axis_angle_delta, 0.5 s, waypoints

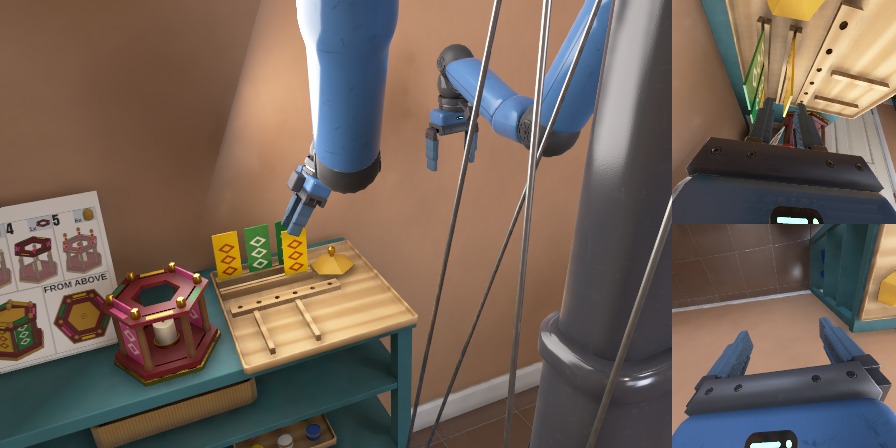R 554 -264 1018, 0 0 -100, 0 100 0, 94. L 564 137 947, 8 49 -87, -100 5 -6, 30. Base. Camera -410 458 1450, 82 -36 -44, -42 -91 -5

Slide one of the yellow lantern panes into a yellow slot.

right position: 0.0 0.0 0.0
left position: 0.0 0.0 -0.2; gripper: 0.0
base: 0.0 0.0 0.0
